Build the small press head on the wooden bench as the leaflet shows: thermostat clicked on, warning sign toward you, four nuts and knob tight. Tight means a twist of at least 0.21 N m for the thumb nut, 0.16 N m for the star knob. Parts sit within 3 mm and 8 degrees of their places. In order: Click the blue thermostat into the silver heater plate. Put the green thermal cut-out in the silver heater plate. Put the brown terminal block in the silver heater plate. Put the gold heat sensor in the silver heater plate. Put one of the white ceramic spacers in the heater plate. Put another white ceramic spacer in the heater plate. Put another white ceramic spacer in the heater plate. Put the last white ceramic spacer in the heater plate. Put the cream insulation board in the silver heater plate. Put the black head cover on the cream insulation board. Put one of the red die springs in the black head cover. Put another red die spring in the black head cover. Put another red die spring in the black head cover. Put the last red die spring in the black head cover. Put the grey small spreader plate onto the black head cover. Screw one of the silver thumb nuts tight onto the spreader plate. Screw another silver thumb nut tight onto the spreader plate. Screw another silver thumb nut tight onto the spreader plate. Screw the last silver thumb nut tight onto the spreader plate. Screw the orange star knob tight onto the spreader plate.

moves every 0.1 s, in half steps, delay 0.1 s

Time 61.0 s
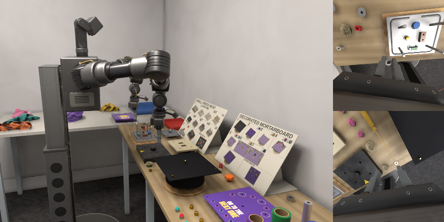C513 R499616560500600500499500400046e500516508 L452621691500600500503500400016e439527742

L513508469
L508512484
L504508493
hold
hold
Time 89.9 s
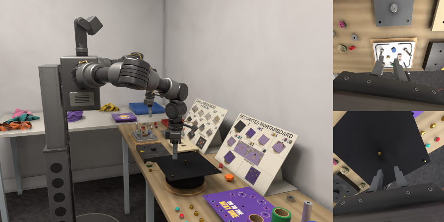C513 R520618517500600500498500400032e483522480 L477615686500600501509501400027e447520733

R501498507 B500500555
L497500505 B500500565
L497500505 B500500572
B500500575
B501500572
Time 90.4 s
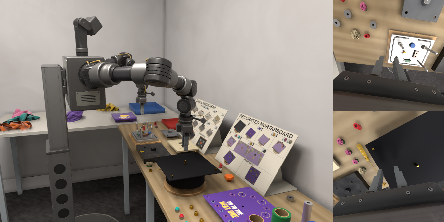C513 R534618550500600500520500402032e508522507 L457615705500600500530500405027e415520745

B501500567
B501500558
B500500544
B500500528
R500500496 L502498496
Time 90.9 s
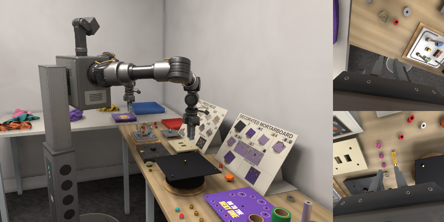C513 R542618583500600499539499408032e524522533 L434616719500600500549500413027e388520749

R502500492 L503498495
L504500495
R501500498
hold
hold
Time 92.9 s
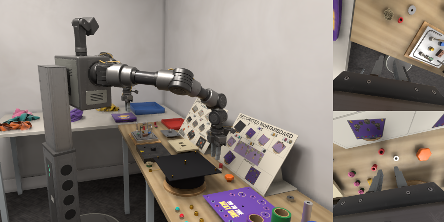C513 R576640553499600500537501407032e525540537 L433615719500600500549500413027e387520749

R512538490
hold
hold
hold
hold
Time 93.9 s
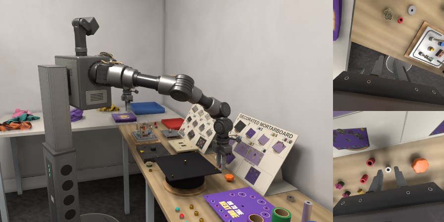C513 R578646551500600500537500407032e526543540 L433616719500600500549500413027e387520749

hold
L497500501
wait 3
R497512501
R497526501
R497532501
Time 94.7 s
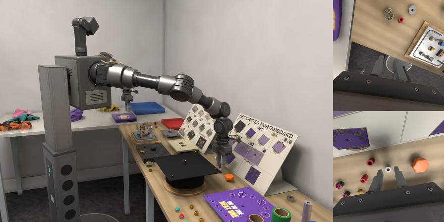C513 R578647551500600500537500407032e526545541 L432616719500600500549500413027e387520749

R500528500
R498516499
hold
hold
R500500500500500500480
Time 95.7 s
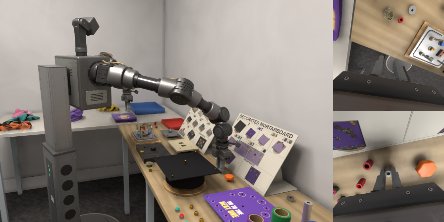C513 R578652551500600500537500407016e526548542 L433615719500600500549500413027e387520749

hold
R500500500500500500504
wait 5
R488476510
R475452524
R446434552
R418434573
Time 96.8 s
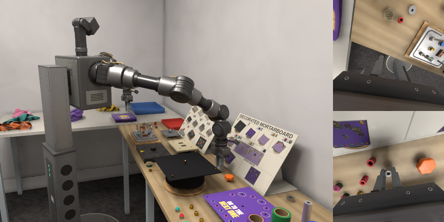C513 R575646554500600500537500407016e525541536 L433616719500600500549500413027e387520749

R401436590
R395440596499500502500
R394446599e502472501
R393448601e506472521
R391450600e515474534
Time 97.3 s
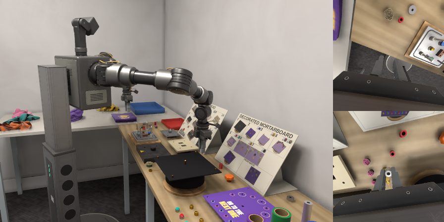C513 R551632576501600500537500407016e524532531 L433616719500600500549500413027e386520749

R391450600 L500498500
R393454597
R401458590
R420468572e514482571
R443478552e510478556
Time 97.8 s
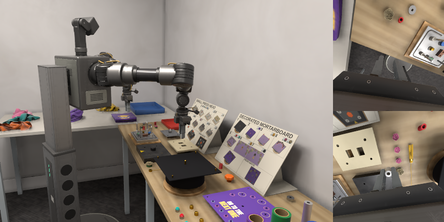C513 R526620599501600500538500407016e528528545 L433615719500600500549500413027e387520749

R469488527e504484538
Re501490516
hold
hold
hold
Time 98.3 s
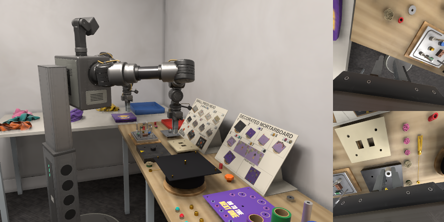C513 R520618604500600500537500407016e528525550 L433615719500600500549500413027e387520749

R499500502 B500500499
B500500497
B500500495
hold
hold
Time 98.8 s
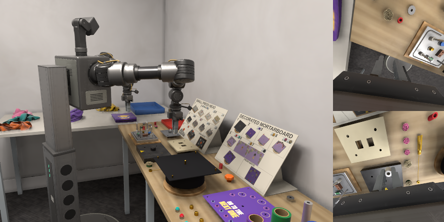C513 R520618603500600500537500407016e528525548 L434615719500600500549500413027e388520749

hold
hold
R484498514
R468496529
R449494551
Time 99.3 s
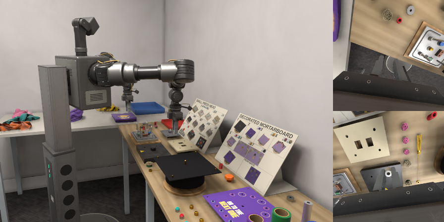C513 R519618605500600500536500407016e528525551 L434615719500600500549500413027e388520749

R432494567
R413494582e500476618
R401494594e492468641
R395494600e479478652
R388498606e466496657
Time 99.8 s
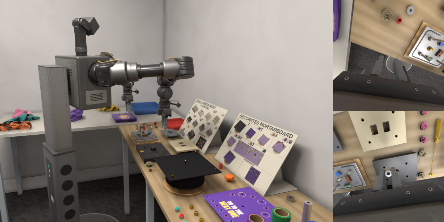C513 R500616623500600500536500407016e527521581 L434615719500600500549500413027e388520749

R388498606500498500500e453502655
R389498604e441504649
R396500599e435504633
R406504588
R426508569
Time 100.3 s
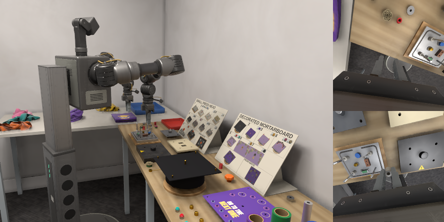C513 R473616649501600499537499407016e513522616 L434615719500600500549500413027e388520749

R450514547
R474526525
R487532514
R494526504
hold
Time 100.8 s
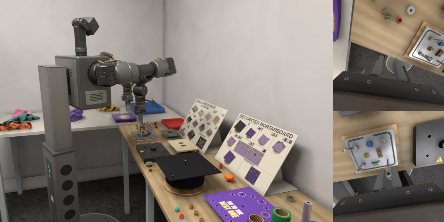C513 R464622658500600499537499407016e507527625 L434615719500600500549500413027e388520749

hold
hold
hold
hold
hold
hold
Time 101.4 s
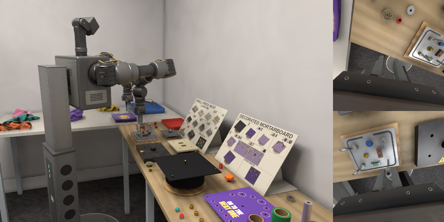C513 R464622658500600500537500407016e507528625 L434615719500600500549500413027e388520749

hold
R500502500
R502508501
R502514501
R502520501
R500522500
R498522499
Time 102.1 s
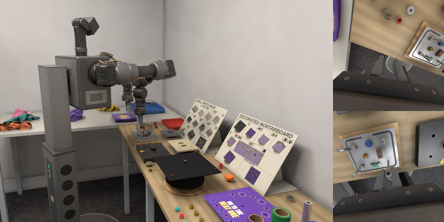C513 R464625658500600500537500407016e507531625 L434615719500600500549500413027e388520749

R499518497
R504512497
R504506500
R499502502
R499502502
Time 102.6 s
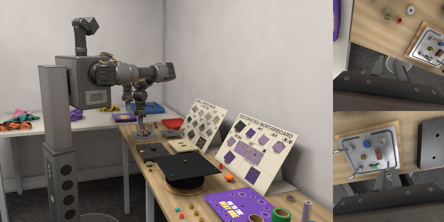C513 R464629658500600500537500407016e507533625 L434615719500600500549500413027e388520749

R499502497
R502502496
R502502501
R501502503
R498504499
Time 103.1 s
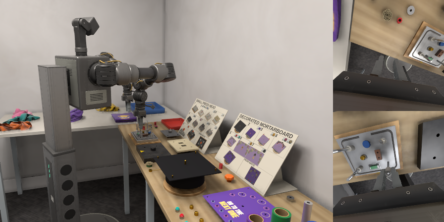C513 R464629658500600500537500407016e507533625 L434615719500600500549500413027e388520749

R499506497
R500510500
R502508501
hold
hold
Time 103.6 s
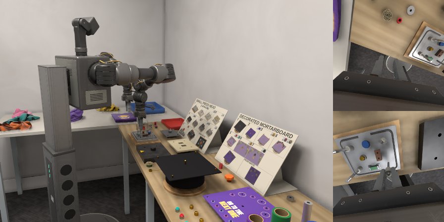C513 R464631658500600500537500407016e507535625 L434615719500600500549500413027e388520749

hold
R500520500
R500540500
R500558500
R500558500502500501500
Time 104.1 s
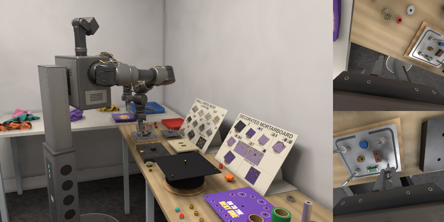C513 R464637658500600499537499407016e506540626 L434615719500600500549500413027e388520749

R500548500
R500532500
R500516500
hold
hold
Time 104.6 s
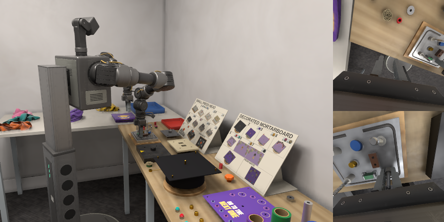C513 R464645658500600500537500407016e506546625 L434615719500600500549500413027e388520749

R500500500500500500514
R500500500500500500511
hold
hold
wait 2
R500470500 L486500515
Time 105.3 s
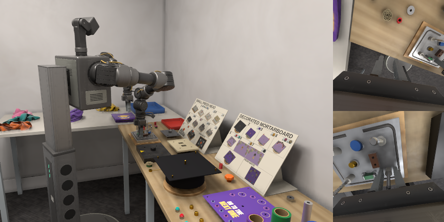C513 R464645658500600500537500407027e505546625 L434615719500600500549500413027e388520749

R500438500 L470500534
R507398499e513416495 L450500556
R517384493500500500511 L442500565
R563410475 L448500557
R609458455 L463498540
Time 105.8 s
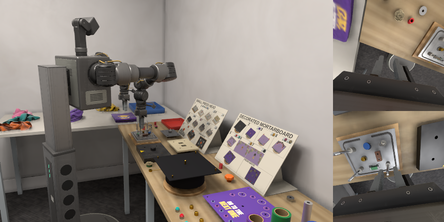C513 R468623657500600501537501407030e511529621 L423616731501600499549499413027e373520754

R640502441497502501500 L484498519
R650518439499504502500
R643526443e551504391
R638530445500502500500e539504401
R638534445499502497500
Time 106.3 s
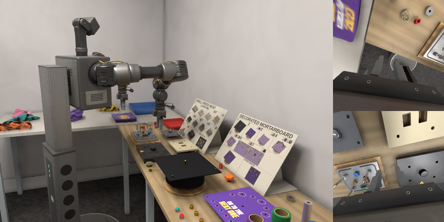C513 R503627643499600500536501407038e525528594 L421615734500600500549500413027e370520755

R635538446
R630548448501502498500
R618558453
R581560466
R538554485
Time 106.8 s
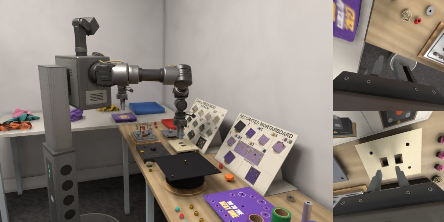C513 R532639631499600500534500406038e528535580 L421615733500600500549500413027e370520755

R510534498
R502514501
hold
R500500500500502500500
hold
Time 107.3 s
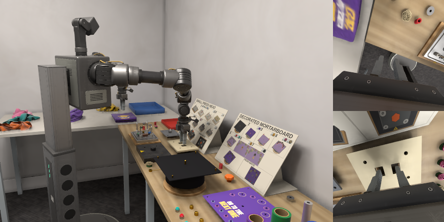C513 R534644630500600500534500406038e528538580 L421615734500600500549500413027e370520755

hold
hold
hold
R496518500
R495532502500500500480
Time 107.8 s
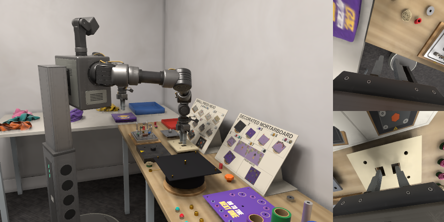C513 R534645630500600500534500406038e528539581 L421615734500600500549500413027e370520755

R495530502
hold
hold
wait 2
R494478504500500500490
R484452510e504466502
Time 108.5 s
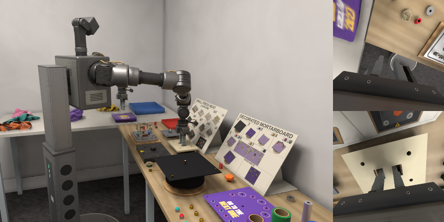C513 R533648631500600500534500406023e527541582 L421615734500600500549500413027e370520755

R459428529e500446513
R431420546e496448531 Le500500500
R408416560e491450547
R402422564
R405430563
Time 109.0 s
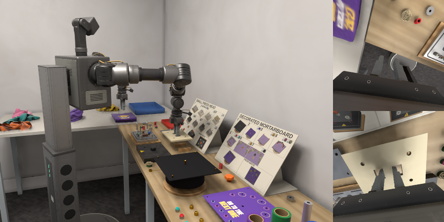C513 R519630640500600500534500406023e526529590 L421615734500600500549500413027e370520755

R411438559
R428452547
R448468533500500500500
R474484516
R490492506
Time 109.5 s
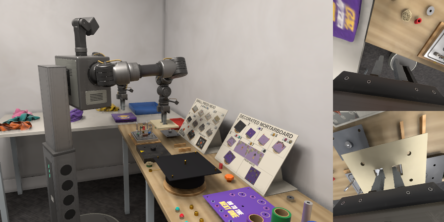C513 R501618652500600500534500406023e521523601 L421615734500600500549500413027e370520755

hold
hold
hold
hold
B500500501
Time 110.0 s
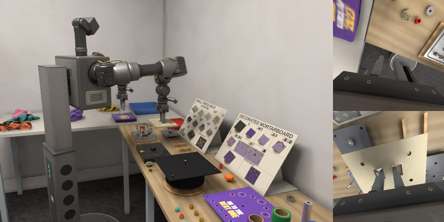C513 R501618652500600500534500406023e521523601 L421615734500600500549500413027e370520755

hold
hold
hold
R475500515
R448500535
R412502557
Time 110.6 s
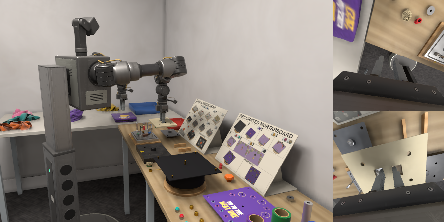C513 R498618654500600500534500406023e520524605 L421615733500600500549500413027e370520755

R393504573
R381510580e427502609
R385514575e421494604
R416522555e434504577
R448528533e461520543
